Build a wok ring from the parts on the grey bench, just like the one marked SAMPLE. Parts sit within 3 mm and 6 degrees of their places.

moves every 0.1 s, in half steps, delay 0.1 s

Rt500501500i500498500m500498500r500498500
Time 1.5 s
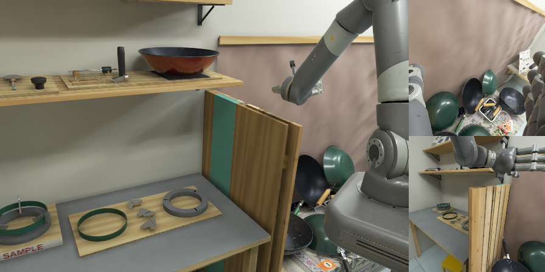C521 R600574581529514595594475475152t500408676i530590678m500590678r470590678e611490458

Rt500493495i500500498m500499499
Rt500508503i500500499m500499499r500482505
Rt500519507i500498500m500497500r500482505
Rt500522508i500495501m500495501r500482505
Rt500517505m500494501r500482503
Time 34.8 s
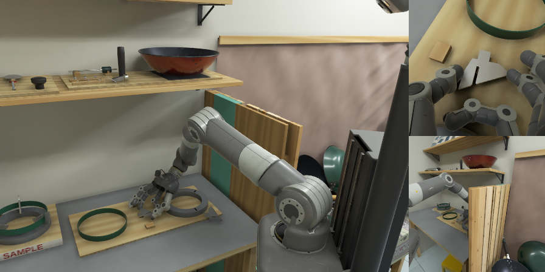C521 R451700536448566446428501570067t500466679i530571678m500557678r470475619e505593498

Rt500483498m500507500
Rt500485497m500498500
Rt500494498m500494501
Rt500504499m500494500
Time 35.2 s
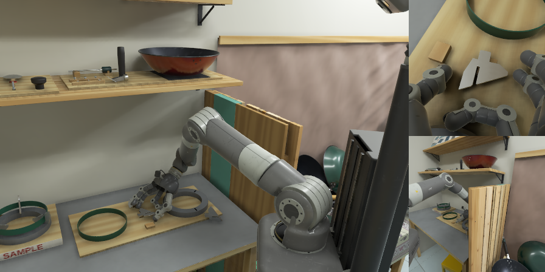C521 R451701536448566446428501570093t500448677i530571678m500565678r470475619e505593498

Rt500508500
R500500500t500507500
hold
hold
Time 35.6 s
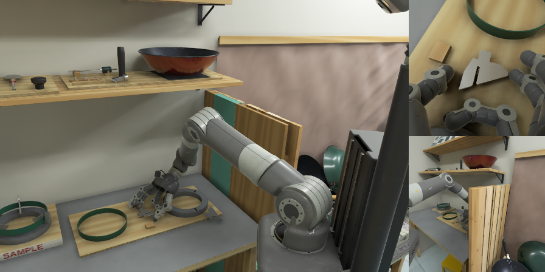C521 R451701536448566446428500570084t500454676i530571678m500561678r470475619e505593498

hold
hold
R500500500
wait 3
R500498500
hold
Rm500501500
hold
hold
Rt500509499m500501500
Rt500510499m500501500
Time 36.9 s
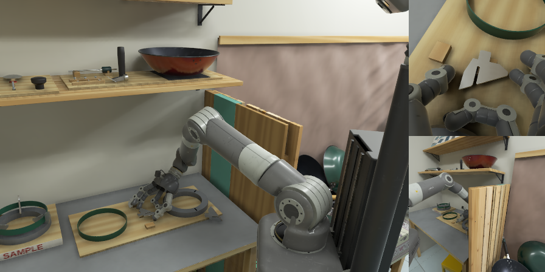C521 R451700536448566446428500570083t500455676i530571678m500561678r470475619e505592498

Rt500509500
Rm500501500
Rt500503500
hold
hold
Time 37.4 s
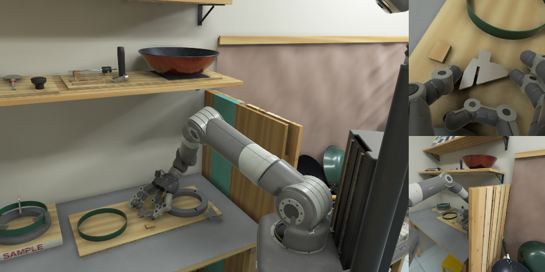C521 R451700536448566446428500570074t500465676i530571678m500562678r470475619e505592498

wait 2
R498500499500502500500
R499500497500504500500
R499500497500504500500
hold
R500500500500502500500
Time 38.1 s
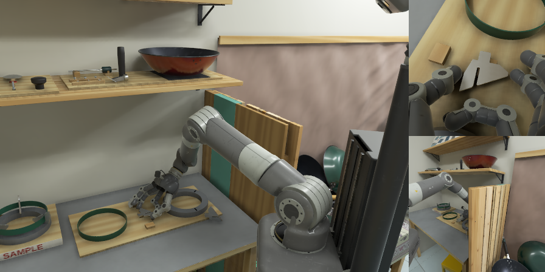C521 R451700535447566447430500571074t500465676i530571678m500562678r470475619e505592498

hold
hold
Rm500483500
hold
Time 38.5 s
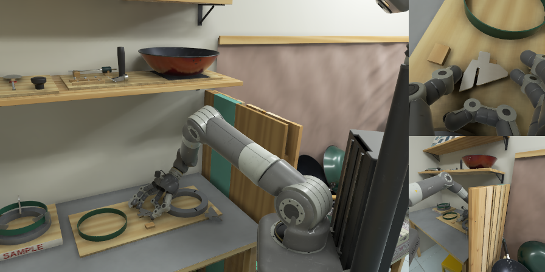C521 R451700535446566448430500572074t500465676i530571678m500562678r470475619e505591498

Rm500484500
Rm500484499
Rt500503500m500483499
Rt500506500
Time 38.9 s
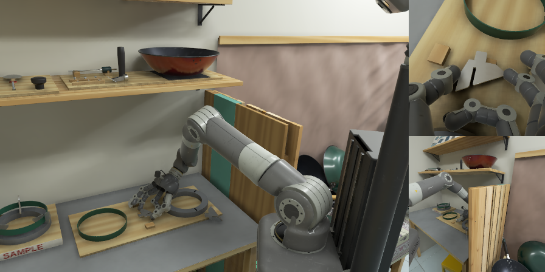C521 R451700535446566448430500572064t500463676i530571678m500550678r470475619e505591498

Rt500510499m500486498
Rt500514498
Rt500517496
hold
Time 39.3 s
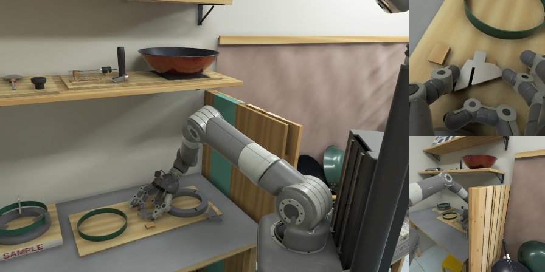C521 R451700535446566448430500572063t500463677i530571678m500549678r470475619e505591498

hold
hold
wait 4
R502496501501500498500
R503490499
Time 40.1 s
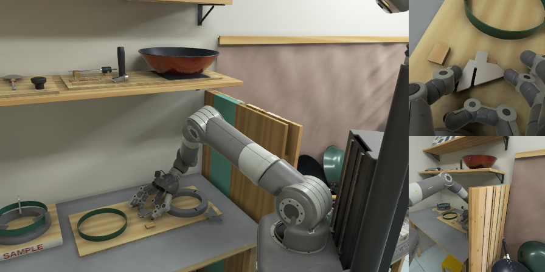C521 R451700535446566448430500572062t500466676i530571678m500552678r470475619e505591498

R504482500502500497500
R509476501505500491500
R522464501509498480500
R535456499515498467500
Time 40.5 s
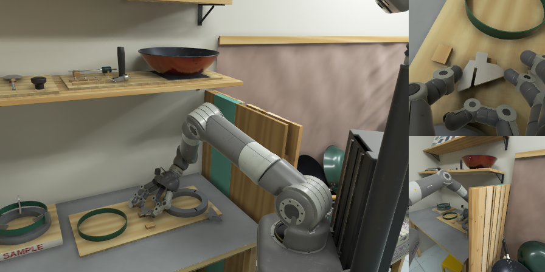C521 R452697536449569449431501572062t500466676i530571678m500552678r470475619e504587495

R544458500520498461500e468450431
R547466499522498457500
R547472502523498456500
R547474502523498456500
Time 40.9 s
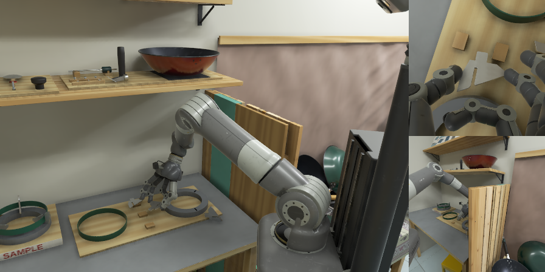C521 R462689536471587460432510572062t500466676i530571678m500552678r470475619e499577481

R548480500525500457500
R547482502527500458500
R547484502528498456500
R548488500528500456500
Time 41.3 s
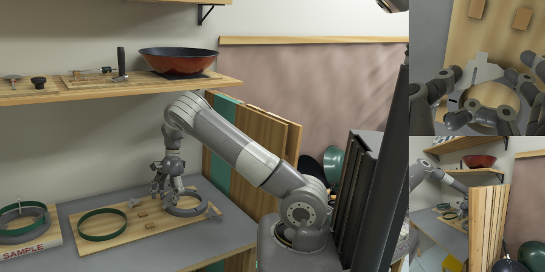C521 R473685537500598478437517575062t500466676i530571678m500552678r470475619e492573466

R548492500527500458500e456534424
R550494501528500459500
R548498500531500458500
R548500500530498460500
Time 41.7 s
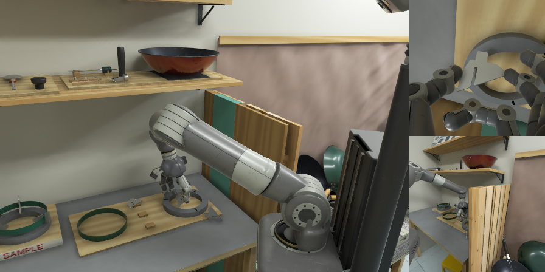C521 R484683538527596496442520579062t500466676i530571678m500552678r470475619e484579450

R544506500528498463500
R540512502526498467500
R528514500518498476500
R516514500510500487500
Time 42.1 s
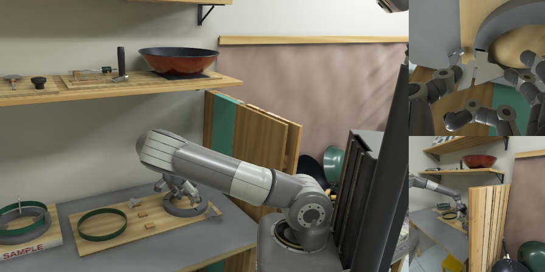C521 R495683539554582518447516583062t500466676i530571678m500552678r470475619e477592436

R507510500506500494500
R502506501
hold
R500500500
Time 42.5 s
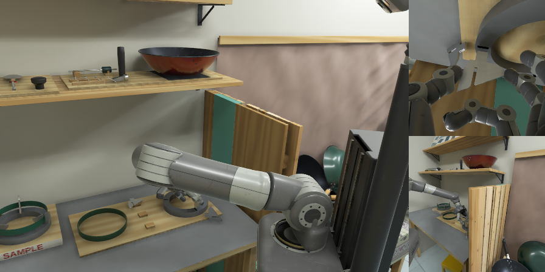C521 R497685539559577523448515584062t500466676i530571678m500552678r470475619e475597432

hold
hold
R499506497501500498500
R499514495
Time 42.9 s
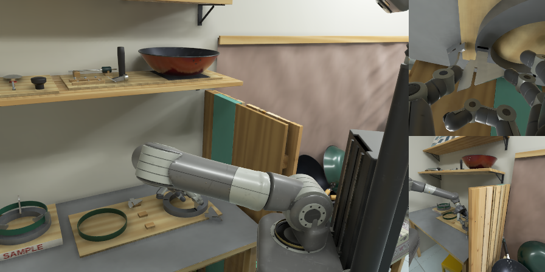C521 R498686539559577523448515584062t500466676i530571678m500552678r470475619e475597433

R499512497
R502506501500498500500
R503502502
R503502499
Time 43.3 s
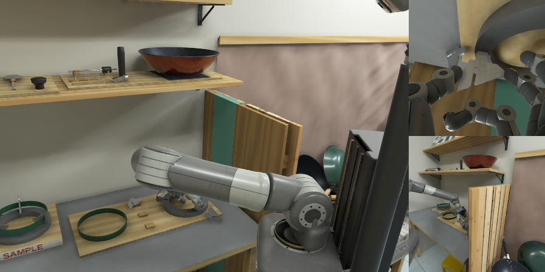C521 R498688538560577523447515584062t500466676i530571678m500552678r470475619e475599432

R503502499
hold
hold
R500500500
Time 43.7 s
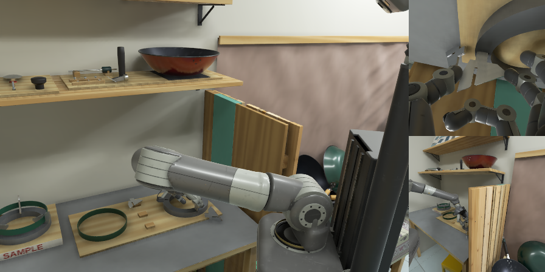C521 R498688538559577523447515584062t500466676i530571678m500552678r470475619e475599432

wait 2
R500502500501500498500
R498504499
R497506498502500497500
R497508498503500495500
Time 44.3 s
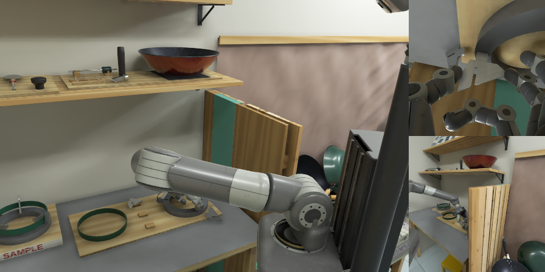C521 R498689538560576524448515584062t500466676i530571678m500552678r470475619e474600432

R497512498
R498514499502500497500
R500510500
R500508500
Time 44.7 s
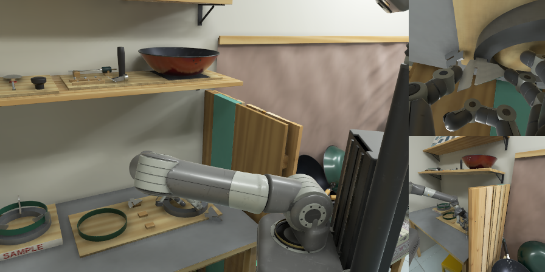C521 R497691538563574525448515584062t500466676i530571678m500552678r470475619e474603431

R500504500
hold
hold
Rt500486500m500515500
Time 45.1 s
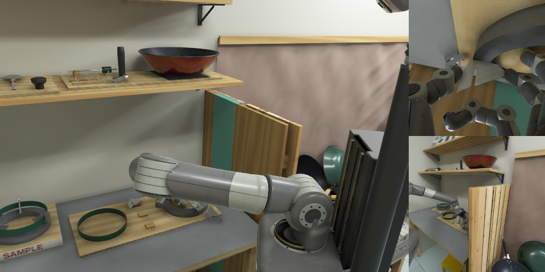C521 R497692538563574525448515584062t500466676i530571678m500552678r470475619e474604431

Rt500481499m500517499
Rt500481499m500517499
Rt500492500
Rt500504500m500499500
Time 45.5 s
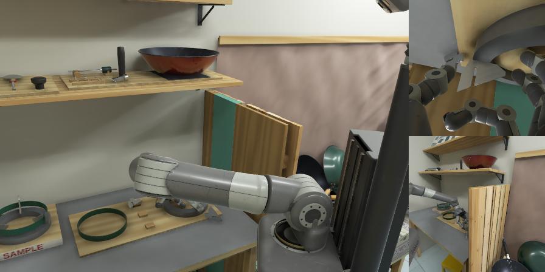C521 R497693538563574525448515584091t500452676i530571678m500567678r470475619e474604431

Rt500509501
Rt500508500m500496500
Rm500497500
Rt500503500
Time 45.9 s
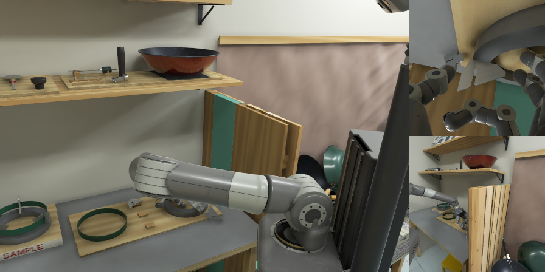C521 R497693538563574525448515584086t500456676i530571678m500566678r470475619e474604431

hold
hold
hold
R498490496505506503500e500504488
R495480493511514509500
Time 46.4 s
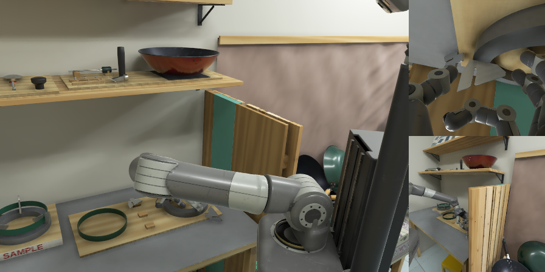C521 R497692538563574525449515585082t500459676i530571678m500565678r470475619e474604431

R498474492521530519500
R502472492531544530500
R507478492534552533500
R510480494533556535500e501498482
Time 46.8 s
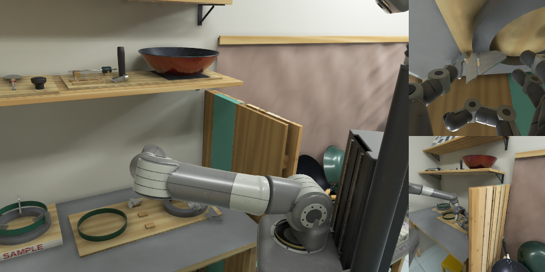C521 R497687536557578524467495594082t500459676i530571678m500565678r470475619e474603427

R511484497532558537500e500504484
R514486496530560536500
R515488497527560534500
R515488497525562533500
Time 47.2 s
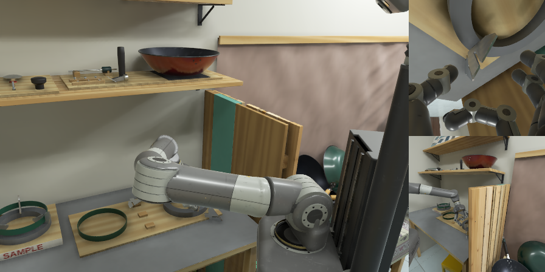C521 R499684535543588522523466591082t500459676i530571678m500565678r470475619e474603424

R515490497522564534500
R515490497520564533500e498508499
R517490498518564533500e498512508
R515492497514564531500
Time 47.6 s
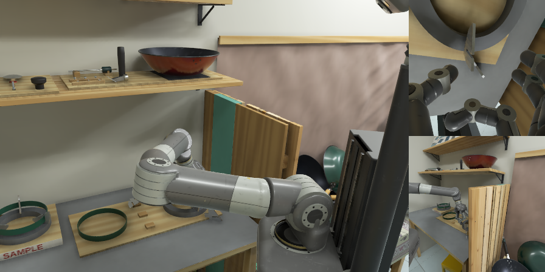C521 R502681534529594519572465561082t500459676i530571678m500565678r470475619e474604423

R517494498513566530500
R517494498510568531500
R517494498505568531500
R518494501504568530500e498504527
